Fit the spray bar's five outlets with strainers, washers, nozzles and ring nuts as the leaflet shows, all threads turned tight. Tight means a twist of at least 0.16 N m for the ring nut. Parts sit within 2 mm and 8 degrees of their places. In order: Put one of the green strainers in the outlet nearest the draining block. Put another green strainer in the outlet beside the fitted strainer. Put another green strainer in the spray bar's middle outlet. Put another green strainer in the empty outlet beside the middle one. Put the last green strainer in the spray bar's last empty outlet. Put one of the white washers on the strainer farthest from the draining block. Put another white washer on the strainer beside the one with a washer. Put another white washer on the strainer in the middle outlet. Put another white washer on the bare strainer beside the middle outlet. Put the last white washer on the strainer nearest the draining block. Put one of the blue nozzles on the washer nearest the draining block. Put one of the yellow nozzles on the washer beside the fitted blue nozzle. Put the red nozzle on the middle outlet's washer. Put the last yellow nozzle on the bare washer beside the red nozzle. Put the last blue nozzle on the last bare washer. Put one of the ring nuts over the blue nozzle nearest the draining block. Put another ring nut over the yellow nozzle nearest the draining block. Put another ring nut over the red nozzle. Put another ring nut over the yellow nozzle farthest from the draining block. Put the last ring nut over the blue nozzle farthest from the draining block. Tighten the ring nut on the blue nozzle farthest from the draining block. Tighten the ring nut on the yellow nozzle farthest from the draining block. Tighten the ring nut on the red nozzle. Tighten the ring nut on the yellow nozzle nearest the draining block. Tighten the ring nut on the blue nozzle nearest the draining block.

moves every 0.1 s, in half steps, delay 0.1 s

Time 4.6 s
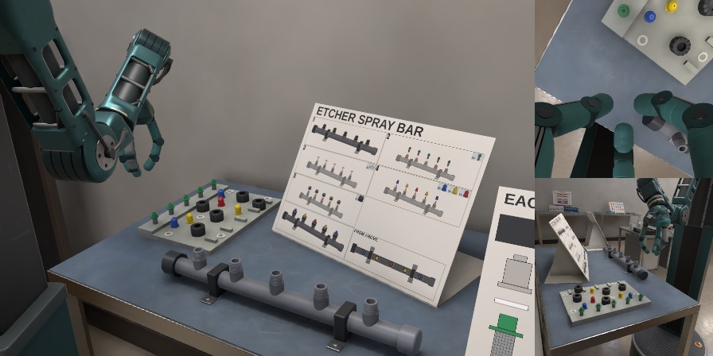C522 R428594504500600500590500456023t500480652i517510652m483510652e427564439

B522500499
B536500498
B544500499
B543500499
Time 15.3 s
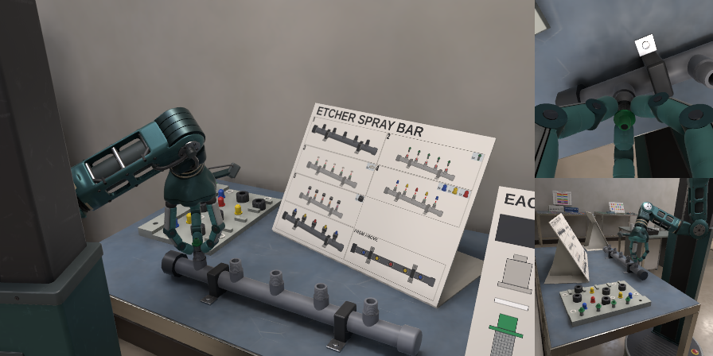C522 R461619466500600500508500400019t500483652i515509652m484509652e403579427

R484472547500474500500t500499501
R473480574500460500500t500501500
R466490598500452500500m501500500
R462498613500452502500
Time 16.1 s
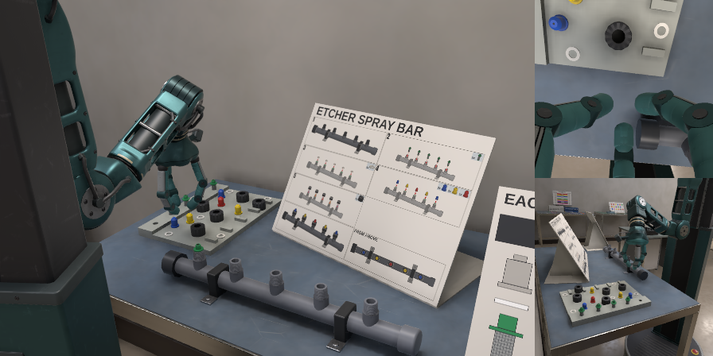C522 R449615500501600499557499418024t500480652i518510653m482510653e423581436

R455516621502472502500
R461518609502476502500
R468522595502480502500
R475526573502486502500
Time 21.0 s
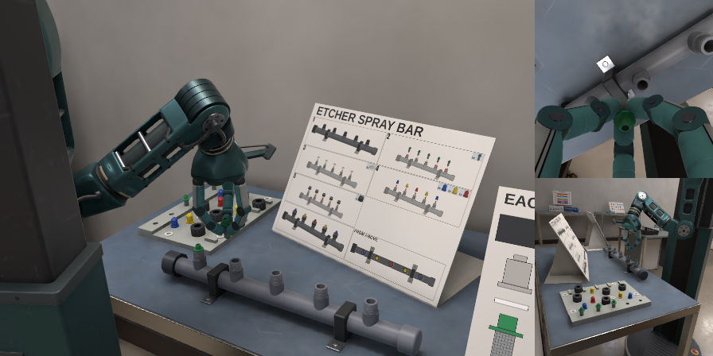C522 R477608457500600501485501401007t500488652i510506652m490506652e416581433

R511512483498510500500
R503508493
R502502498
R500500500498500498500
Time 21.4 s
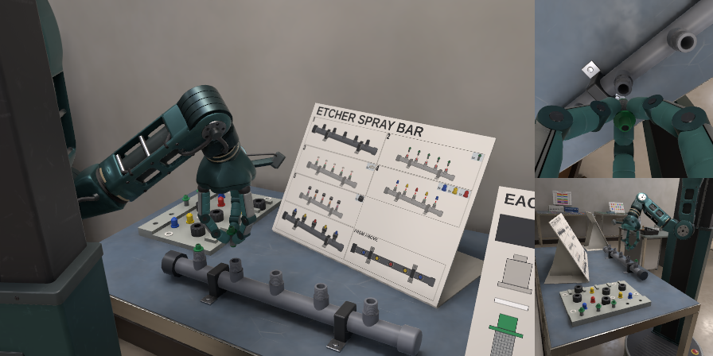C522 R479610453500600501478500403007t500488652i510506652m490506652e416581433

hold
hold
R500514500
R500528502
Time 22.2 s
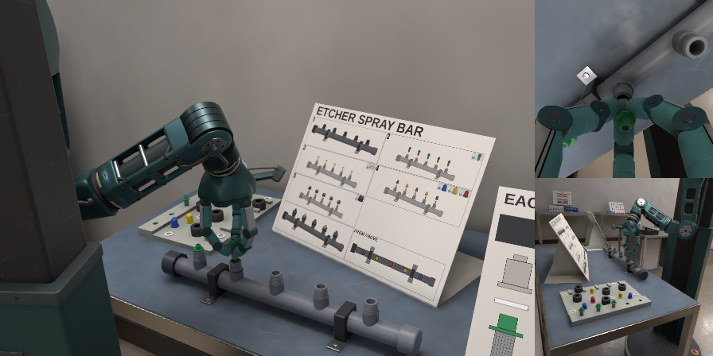C522 R479616454500600500478500403007t500488652i510506652m490506652e413581433

R500514500
R500510500i493495496m507495496
hold
R500502500
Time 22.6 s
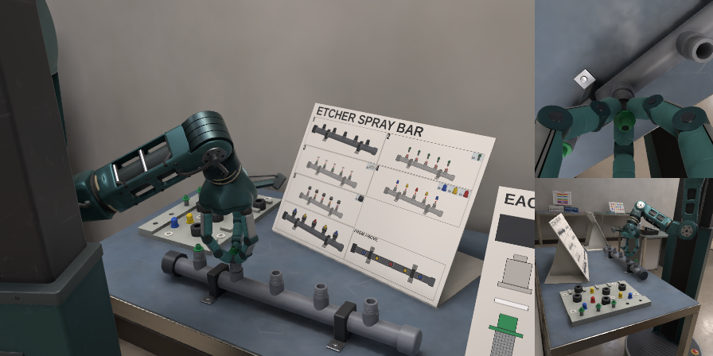C522 R479619454500600500478500403007t500488652i510506652m490506652e412581433

hold
hold
R500500500500502500500t500504498i495496497m505496497
R500502500500504500500t500501499i498499499m502499499
R500504500500504500500t500499500i501500500m499500500
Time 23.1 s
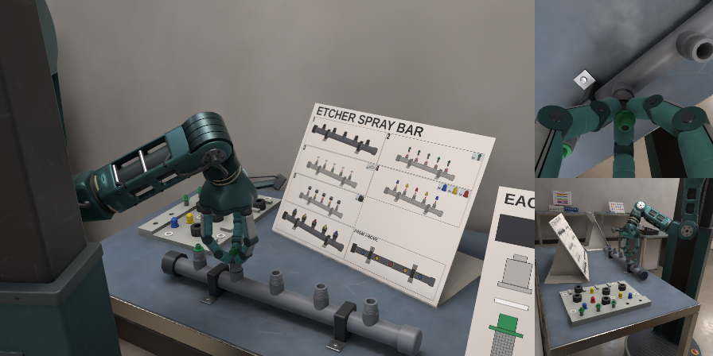C522 R479620454500600500477500403007t500488652i511506652m490506652e412581433

R500506500500504500500t500499500i501501500m499501500
R500506500500504500500t500498500i501501500m498501500
R500504500500504500500t500497500i502501500m497502500
R500494500t500494500i505503500m493504501
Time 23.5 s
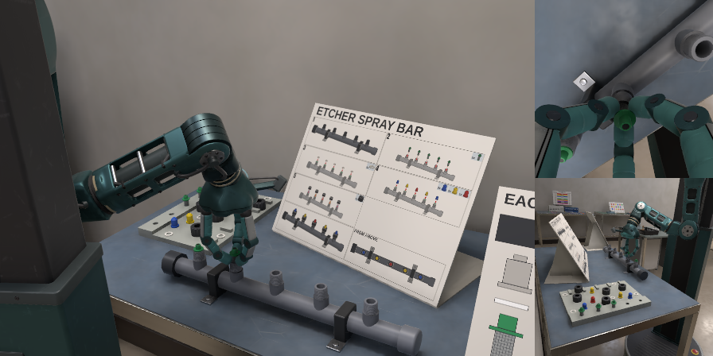C522 R479620454500600500474500403011t500486652i512507653m489506652e411581433

R499480504t500493501i505503500m492504501
R494466520500490500500t500496500m496503500
R484462540500478500500t500499500
R474472567500464502500
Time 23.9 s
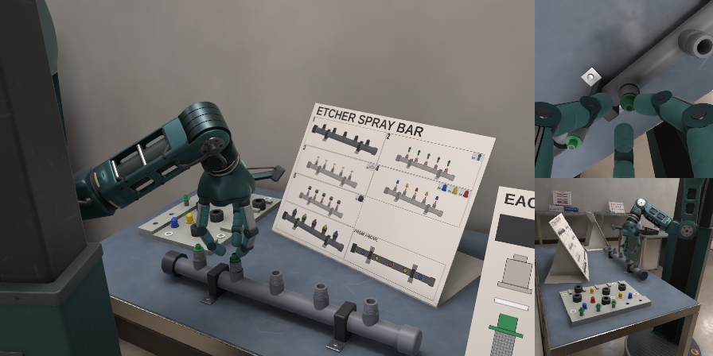C522 R478615456500600499478500402024t500480652i517510653m482510652e412581432

R467486593500450502500
R461496609500442502500
R457502618502442502500
R455508621502444502500
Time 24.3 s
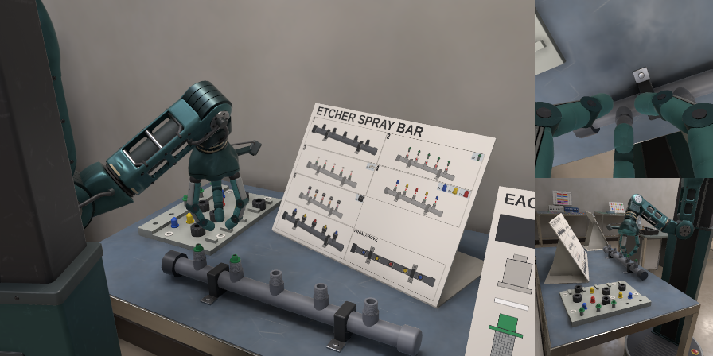C522 R470612476500600499515499401024t500480652i517510653m482510652e418581432

R455510619502448502500
R455510619502452502500
R455512621502454502500
R456516623502460502500
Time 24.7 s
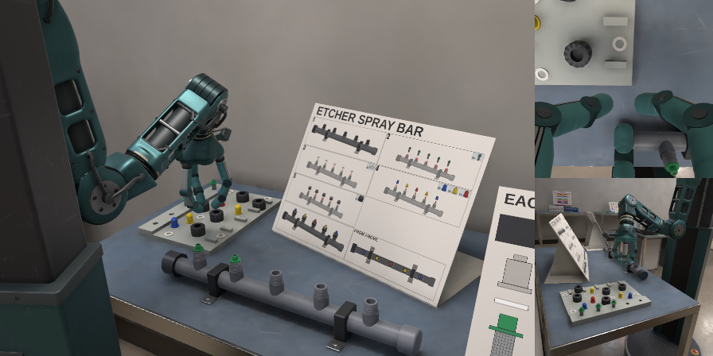C522 R460614502500600499551499414024t500480652i517510653m482510652e428581440

R457518620502464502500
R457518618502466502500
R457518618504470501500
R460520607504474501500
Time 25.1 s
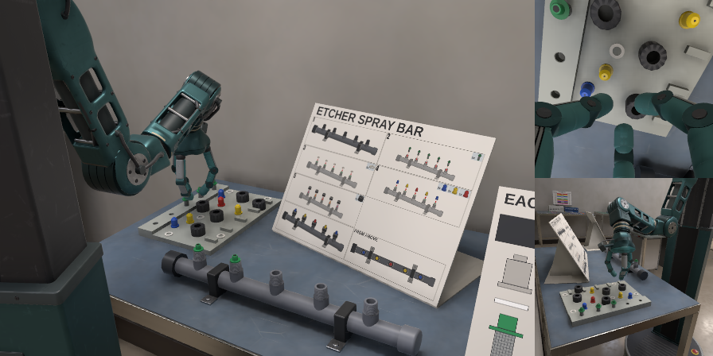C522 R451618527500600498572499430024t500480652i517510653m482510652e434577456

R465520594502478502500
R473518574502484502500
R481516553502490500500
R489516533502494500500
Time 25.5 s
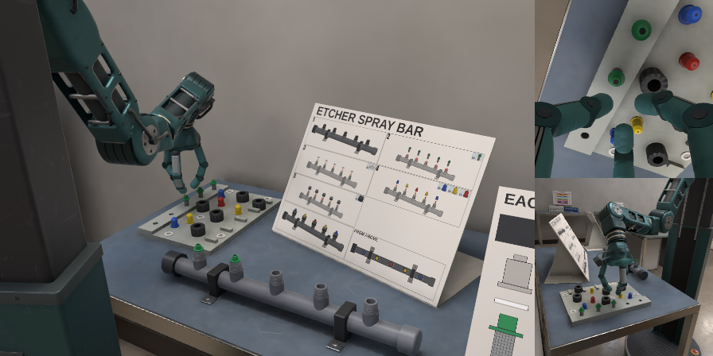C522 R444622545500600499581500441024t500480652i517510653m482510652e436570472

R497514515
R499508504
hold
hold
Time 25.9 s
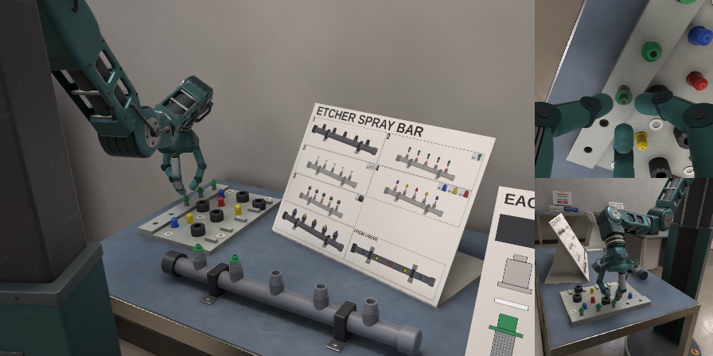C522 R442625549500600500582500443024t500480652i517510653m482510652e436568476

hold
R502518500
R502534500
R500536500
R500528502
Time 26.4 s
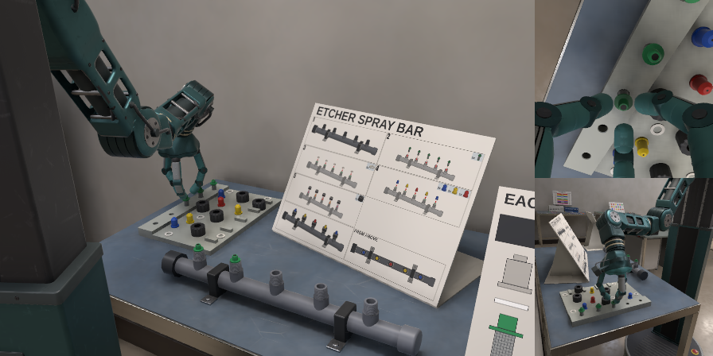C522 R443628548500600500582500443024t500480652i517510653m482510652e436568476

R500520500
R500514500
hold
hold
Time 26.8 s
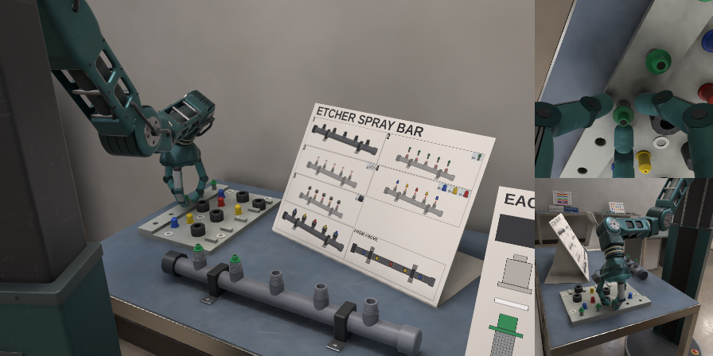C522 R443633549500600500582500443024t500480652i517510653m482510652e436568477

hold
Rt500505500i495497500m504498500
hold
Rt500505500i495497500
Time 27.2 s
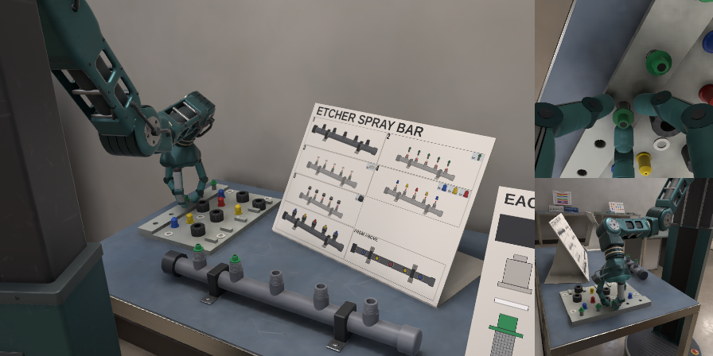C522 R443633549500600500582500443019t500482652i515509653m484509652e436568477

Rt500505500i495497499m504498500
Rt500505500i495497499m504498500
Rt500505500i495497500m504498500
Rt500501499i499499499m501499499
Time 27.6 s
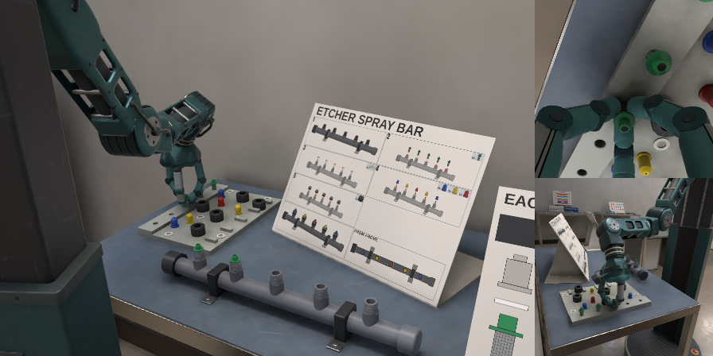C522 R443633549500600500582500443010t500488653i511506653m487507653e436568477

Rt500504498i494497497m505497497
Rt500507496i491495494m509495495
Rm508495496
Rt500506497
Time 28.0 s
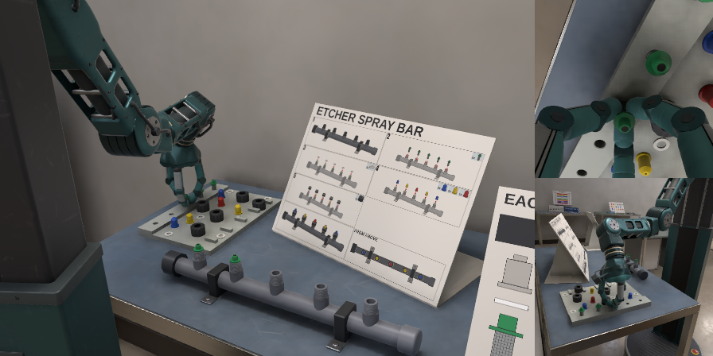C522 R443633549500600500582500443007t500489652i510506652m488507652e436568477

Rm507496496
hold
hold
R500488500
R501474496
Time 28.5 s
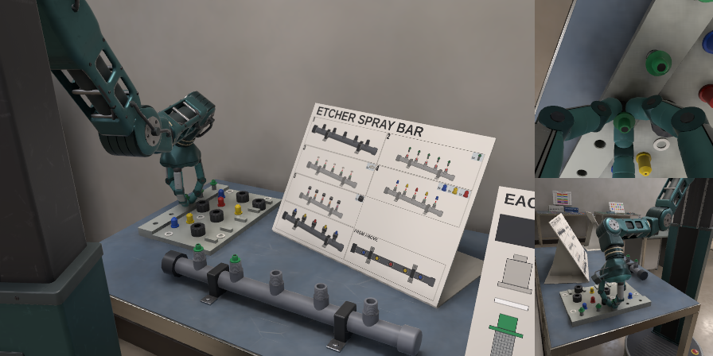C522 R443633549500600500582500443007t500489652i510506652m488507652e436568477

R510460479500504500500
R520456459500508500500t500503498i495497497m504498498
R532458433500514500500t500504498m505497498
R544464412500518500500i494496496m506497497
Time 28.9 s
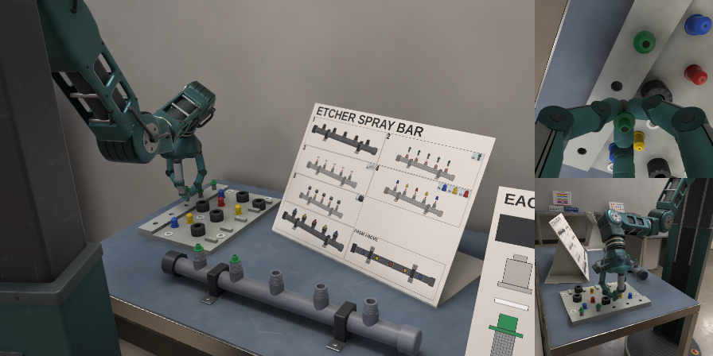C522 R445626544500600500580500441008t500489652i510506652m488507652e436571472

R553470396498522500500t500505498i493496496m507496497
R557472387498526500500t500506497i492495496m507496496
R558474383498532500500
R558478383498534500500
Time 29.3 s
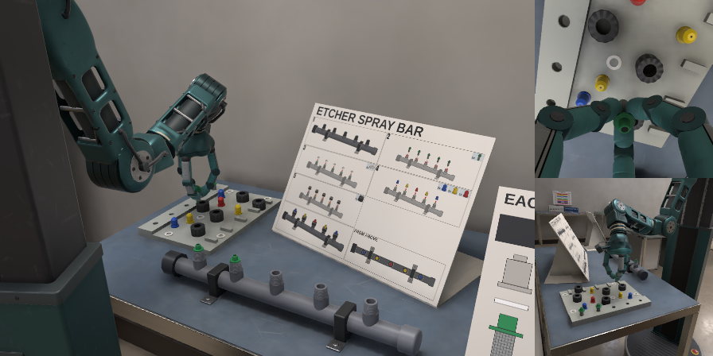C522 R456619523500600501570500429007t500489652i510506652m488507652e435577456

R560480382498538500500
R559480380498542500500
R559482380498544498500
R558484381498546498500
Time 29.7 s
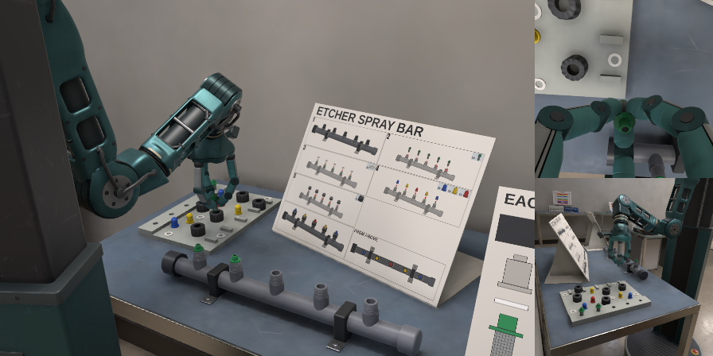C522 R468614498499600501548501412007t500489652i510506652m488507652e431580442

R558484383498550500500
R559486380496554501500
R561488380496556499500
R560488382498554498500
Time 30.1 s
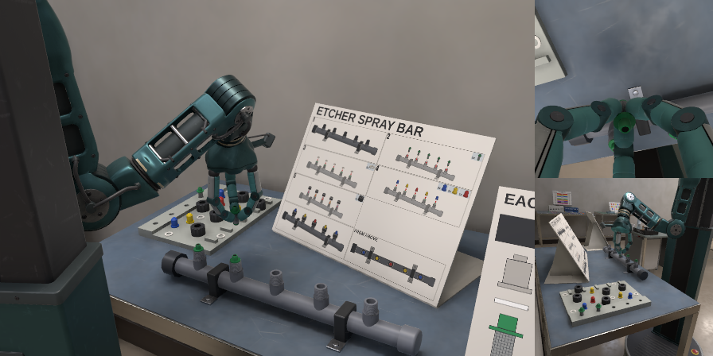C522 R481610473499600501513501401007t500489652i510506652m488507652e428581435

R554490392498548498500
R549494405498544498500
R538498424498534500500
R530502442498524500500
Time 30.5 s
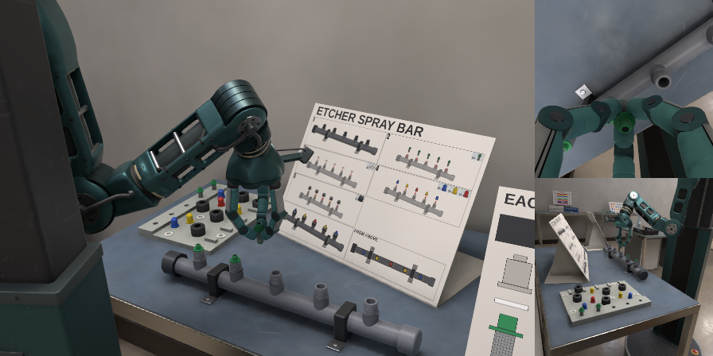C522 R492608450500600501477501403007t500489652i510506652m488507652e430581433

R519508465498516498500
R509510484498508498500t500503499i495497497m504498498
R503508495
hold
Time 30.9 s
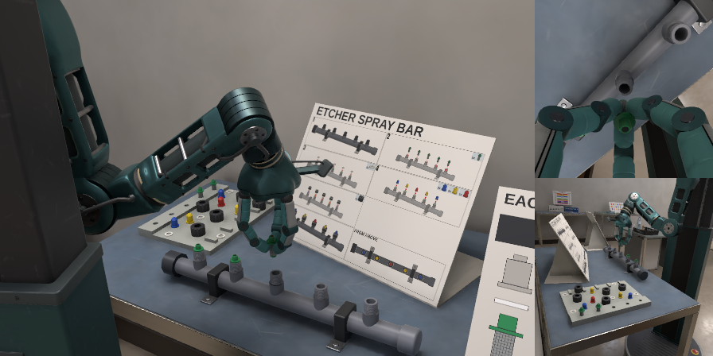C522 R497609442500600501465500406007t500489652i510506652m488507652e432581432

hold
hold
R502512500
R502526500
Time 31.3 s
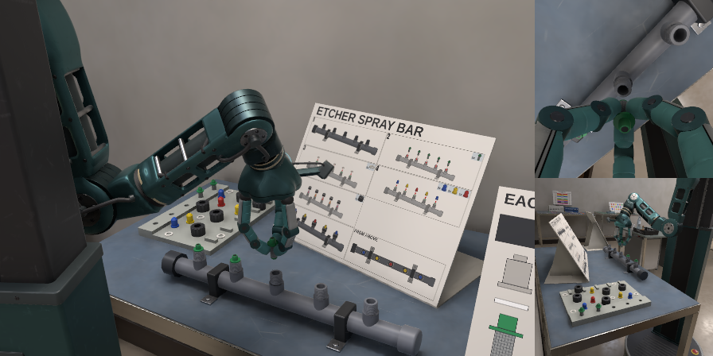C522 R497610442500600500465500406008t500488652i510506652m488507652e432581432

R500532500
R500530500
R500524502
R500520502
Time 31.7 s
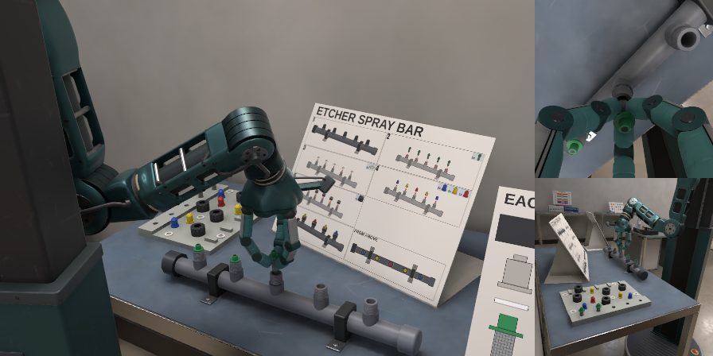C522 R497616442500600500465500406008t500488652i510506652m488507652e430581432

R500516500
R500510500
hold
R498502500
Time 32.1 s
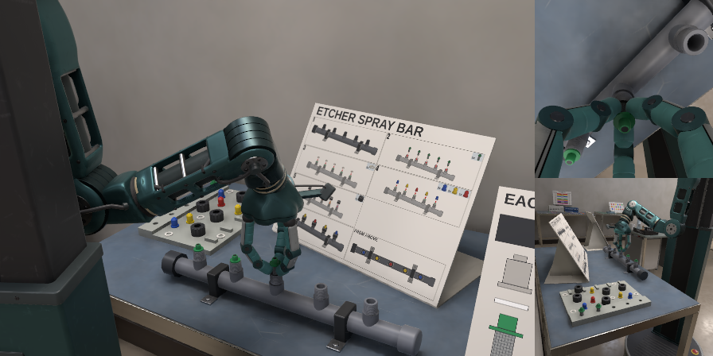C522 R497619442500600500465500407008t500488652i510506652m488507652e428581433

hold
R500500500
Ri496497498m503498499
R500500500500502500500t500501499i499499499m501499499
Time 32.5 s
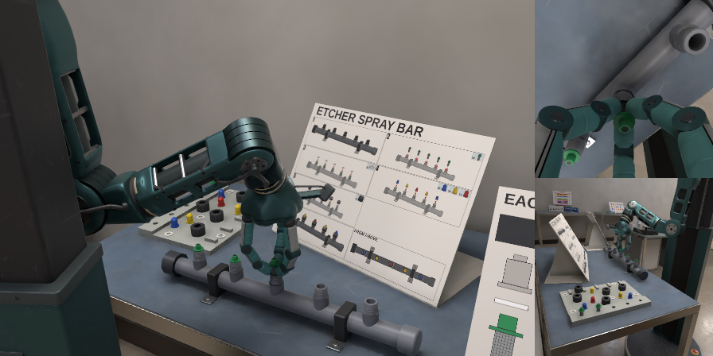C522 R497619442500600500465500406008t500488652i510506652m488507652e428581433

R500502500500504500500t500499500i501500500m499500500
R500504500500504500500t500498500i501501500m499501500
R500506500500504500500t500498500i502501500m498501500
R500506500500506500500t500497500i502501500m498501500
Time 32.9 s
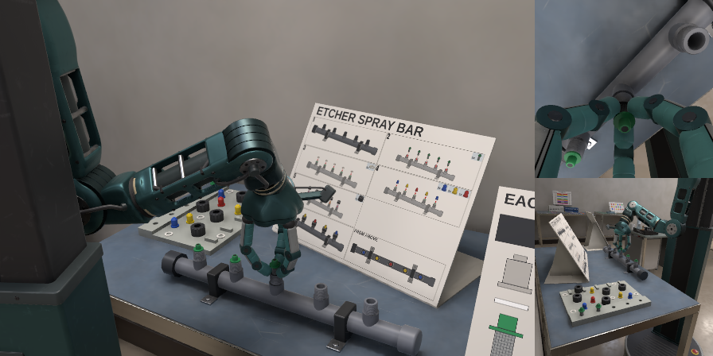C522 R497620442500600500462500407011t500487652i511507652m487508652e428581433

R500502500t500494500i505503500m495503500
R500490500500502500500t500493500i505503500m494503500
R499474504500500500500m496502500
R491464523500492500500t500498500m500500501
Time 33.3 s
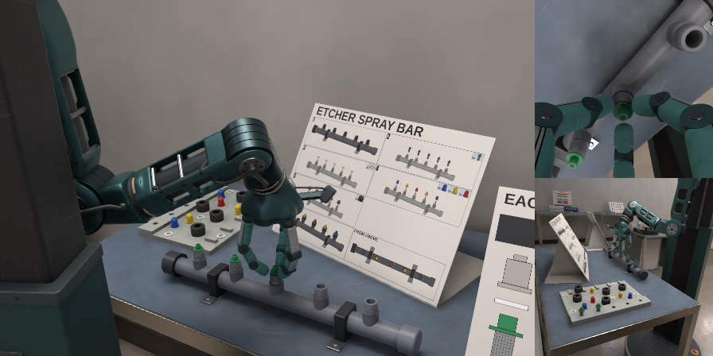C522 R497619442500600500460500408023t500480652i516509652m482510652e427581433

R482464547500480500500
R470474578500466500500t500501500
R461486603500456500500
R453496619500450502500
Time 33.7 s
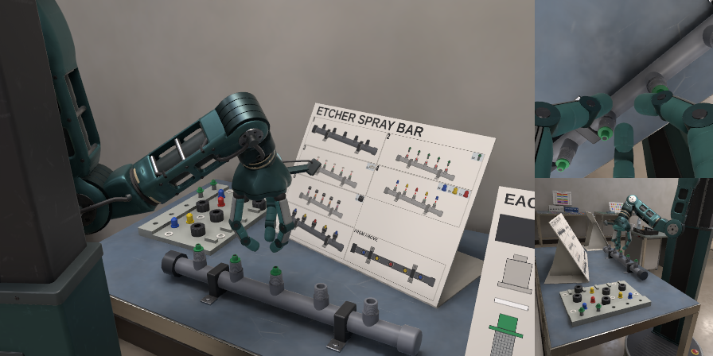C522 R493613452500600500473500404024t500479652i517510652m482510653e428581433

R450502626500446502500
R451506630502446502500
R451506630502448500500
R449508630502450502500
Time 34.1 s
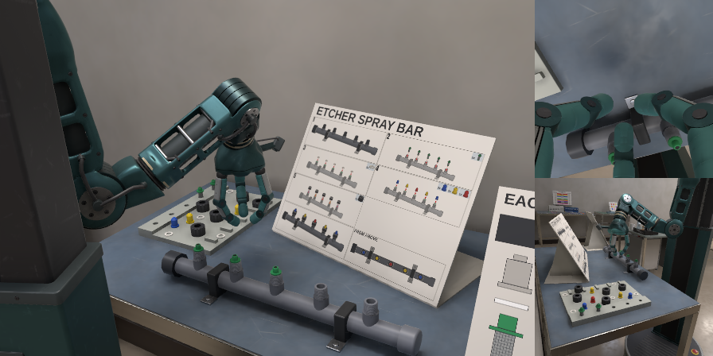C522 R481613481500600499516499401023t500480652i517510652m483510653e430581437

R449510630502452502500
R449512632502456502500
R451514632502460502500
R451514630504464501500
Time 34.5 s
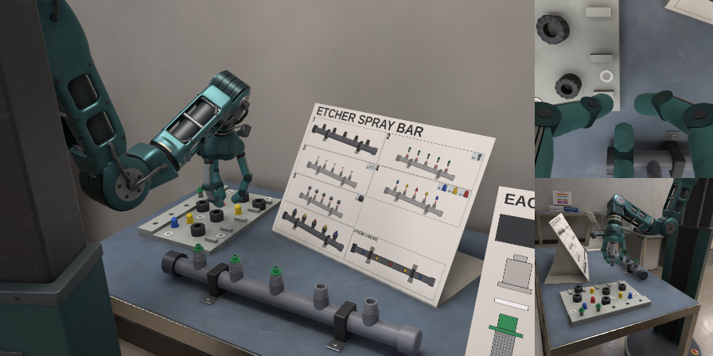C522 R472615505500600498546498411023t500480652i517510652m483510653e436579447

R451516630504468501500
R449516630502470502500
R451516628502472502500
R455518619502478500500
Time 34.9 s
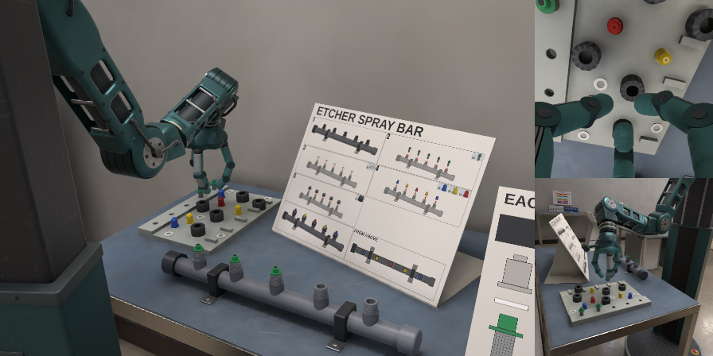C522 R459619536500600499568499427023t500480652i517510652m483510653e440573465

R461518603502482500500
R471516580502486502500
R479514560504490501500
R488514538
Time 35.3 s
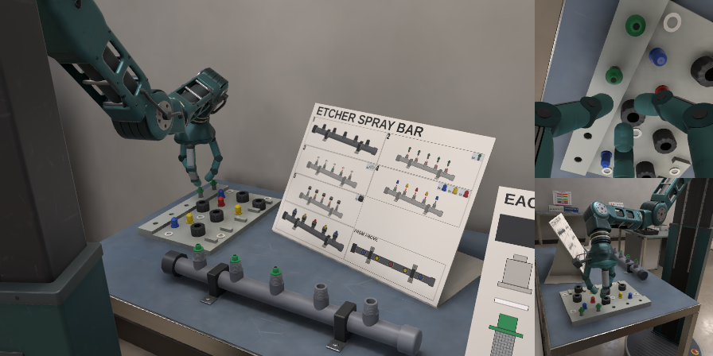C522 R451623556500600499577499436023t500480652i517510652m483510653e441563483

R496512517502498500500
R499508504
hold
hold
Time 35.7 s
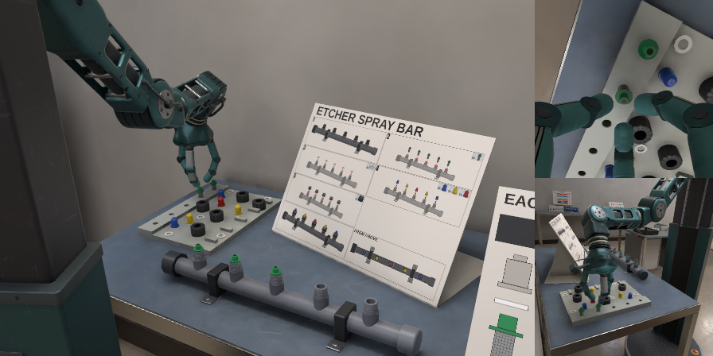C522 R450625560500600500578500437023t500480652i517510652m483510653e441559488

hold
R502516502
R503532503
R503536503
R500530502
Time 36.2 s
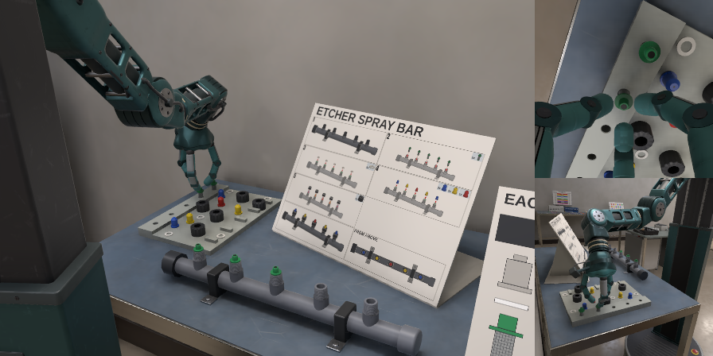C522 R450628560500600500578500437023t500480652i517510652m483510653e442558489

R500522500
R500512500
R500506500
hold
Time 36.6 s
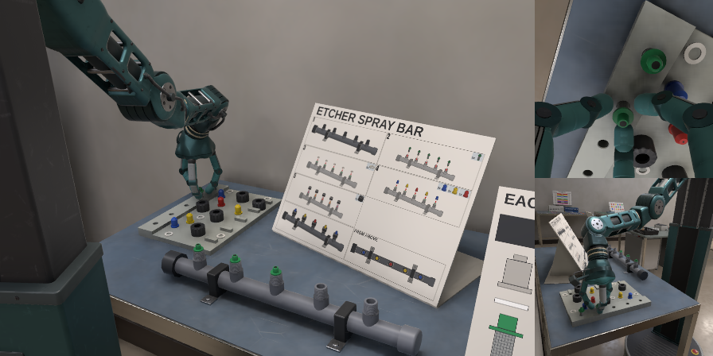C522 R450633561500600500578500437023t500480652i517510652m483510653e442556490

hold
hold
R500500498t500504500i496498500m505497499
hold
Rt500504500i496498500m505497500
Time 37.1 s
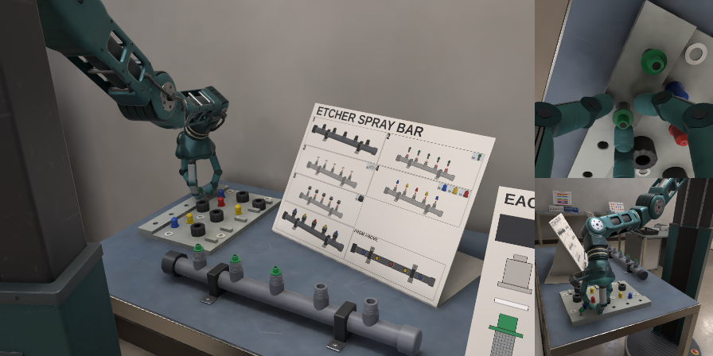C522 R450633561500600500578500437021t500481652i516510652m484509653e442556490

Rt500504500i496498500m504498500
Rt500504500i496498500m504498500
Rt500504500i496498500m505497500
Rt500500499i499499499m501499499
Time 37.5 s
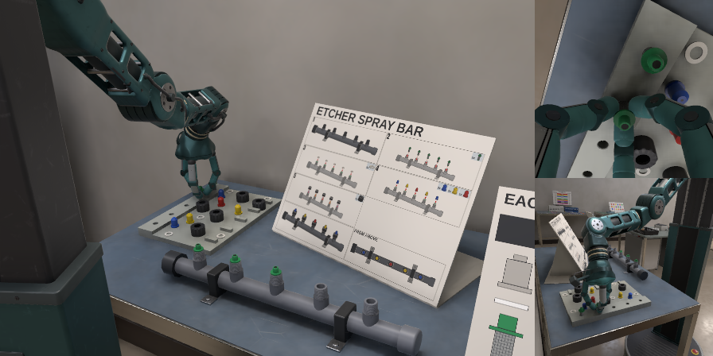C522 R450633560500600500578500437010t500486652i512507653m489506653e442556490

Rt500503498i495497497m505497497
Rt500506497i491495495m509495495
Rm508495495
hold
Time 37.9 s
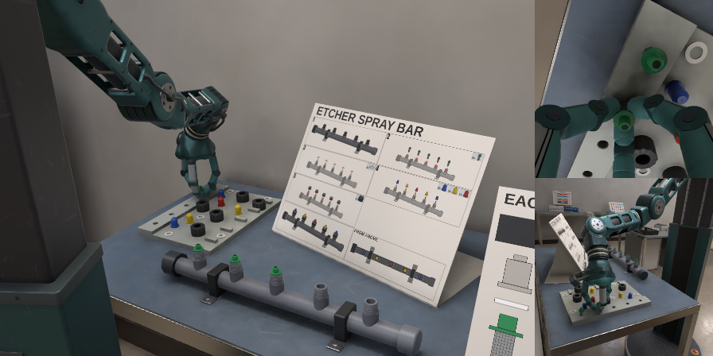C522 R450633560500600500578500437008t500487652i511506652m490506652e442556490

Ri493496496
hold
hold
R500488500
